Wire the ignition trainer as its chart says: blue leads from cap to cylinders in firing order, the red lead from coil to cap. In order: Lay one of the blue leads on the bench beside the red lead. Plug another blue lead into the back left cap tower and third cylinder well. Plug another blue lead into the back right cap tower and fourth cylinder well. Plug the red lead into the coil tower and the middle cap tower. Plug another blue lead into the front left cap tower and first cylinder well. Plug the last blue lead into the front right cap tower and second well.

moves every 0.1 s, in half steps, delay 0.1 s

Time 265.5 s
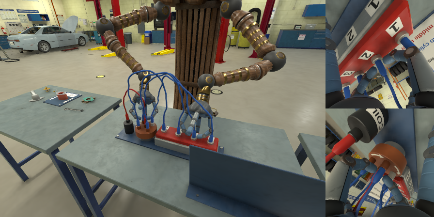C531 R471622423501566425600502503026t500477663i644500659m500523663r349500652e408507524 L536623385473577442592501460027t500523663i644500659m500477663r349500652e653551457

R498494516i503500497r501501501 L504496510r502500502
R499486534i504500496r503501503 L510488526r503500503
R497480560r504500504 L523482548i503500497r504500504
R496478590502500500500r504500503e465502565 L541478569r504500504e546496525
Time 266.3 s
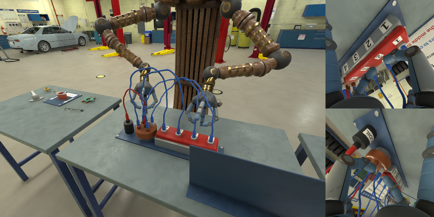C531 R470617449501569427600502503035t500472663i643500660m500527663r353501656e398506543 L547617405473577442592502460035t500528663i644500660m500473663r353500657e668552467

R496500606512500500500e481490558 L552502617496500500500t500507507
R497500572508500500500e485506558 L550500617496500500500
R497502538t500496503e491512542 L542500595t500504503
R500500514502500500500t500499500e498506516 L525502556500500500500t500501500
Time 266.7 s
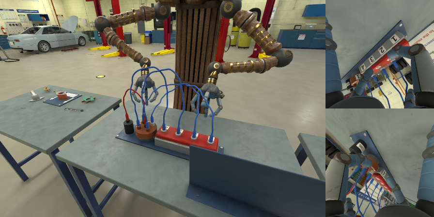C531 R469616471500574433600502503059t500460671i643500660m500539671r354501657e393504557 L559616430472574439591501459059t500539671i644500660m500461671r355500659e682553483

R500500502t500501499 L510502524t500500499
Lt500498498
Rt500501499 Lt500499499
hold
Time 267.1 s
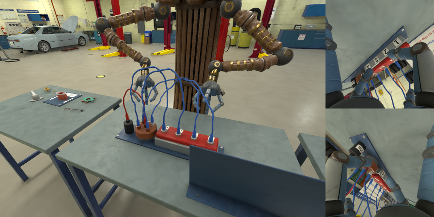C531 R468617473500574433600502503059t500460671i643500660m500539671r354501657e392505559 L562617438472574439591501459060t500540671i644500660m500460671r355500659e685552487

hold
hold
L502500502
L502502502
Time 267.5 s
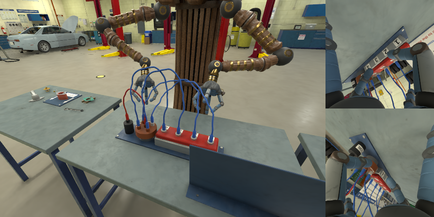C531 R468617473500574433600502503059t500461670i643500660m500539671r354501657e392505559 L562617438472574439591501459059t500539671i644500660m500460671r355500659e685552487

R502498500
L502500502
hold
hold
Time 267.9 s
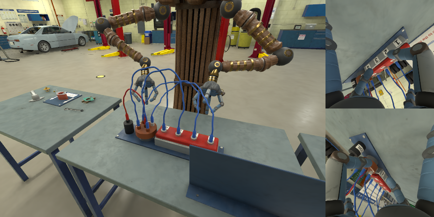C531 R468617473500574433600502503059t500461670i643500660m500539671r354501657e392505559 L563617438472574439591501459059t500539671i644500660m500460671r355500659e685552487

hold
R502500502
hold
hold
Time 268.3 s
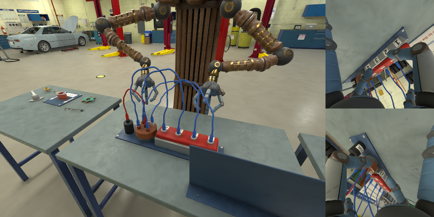C531 R469617473500574433600502503059t500461670i643500660m500539671r354501657e392505559 L563617438472574439591501459059t500539671i644500660m500460671r355500659e685552487

R498498510 L508498504
R494496522502500500500 L520498508
R483494548504500500500 L548494521502500498500
R471492573504500500500 L573492531504500498500
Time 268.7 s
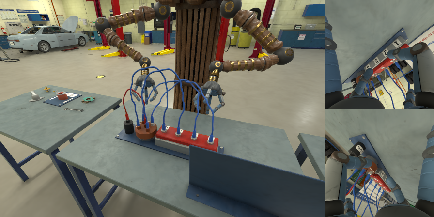C531 R468617475501575434600502503059t500461670i643500660m500539671r354501657e392504561 L565617438472575439591501459059t500539671i644500660m500460671r355500659e687551488

R468492585504500500500e484484600 L583492536506500498500
R468492583504500500500e491506638 L581492536506500498500
R468492579506500500500e503516658 L577492533504500498500
R473494569e513516646 L569494529504500498500
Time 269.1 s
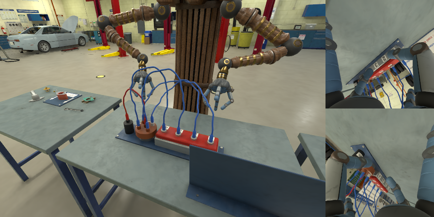C531 R461615492500577436600502503059t500461670i643500660m500539671r354501657e389502583 L581616445473577442591501459059t500539671i644500660m500460671r355500659e701538496

R481496546502500500500e514510596 L548496519504500498500e530448511
R492498522502500500500e509504546 L524498508e512466488
hold
R500500500 L502500498
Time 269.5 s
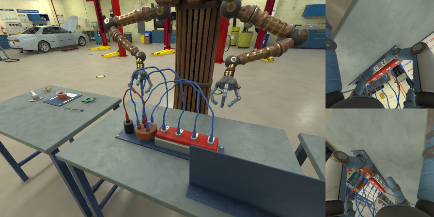C531 R457614503500578438600502503059t500461670i643500660m500539671r354501657e392504606 L592614450474578444591501460059t500539671i644500660m500460671r355500659e708527500

hold
L502498504
hold
hold
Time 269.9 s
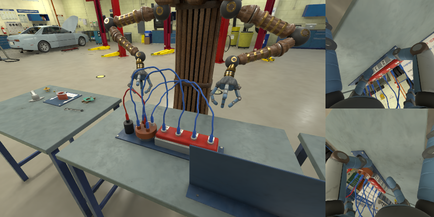C531 R457614502500579438600502503059t500461670i643500660m500539671r354501657e392504606 L592615450474579444591501460059t500539671i644500660m500460671r355500659e709526500

hold
hold
hold
hold
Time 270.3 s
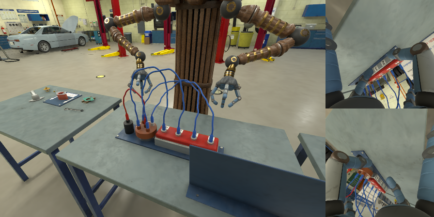C531 R457614503500579438600502503059t500461670i643500660m500539671r354501657e392504606 L592615450474579444591501460059t500539671i644500660m500460671r355500659e708526500

hold
hold
hold
hold
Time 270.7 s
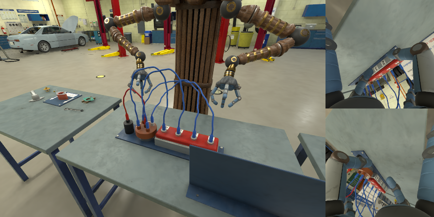C531 R457614503500579438600502503059t500461670i643500660m500539671r354501657e392504606 L592615450474579444591501460059t500539671i644500660m500460671r355500659e708526500

hold
hold
hold
hold
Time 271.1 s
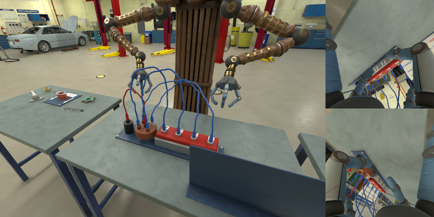C531 R457614503500579438600502503059t500461670i643500660m500539671r354501657e392504606 L592615450474579444591501460059t500539671i644500660m500460671r355500659e708526500

done
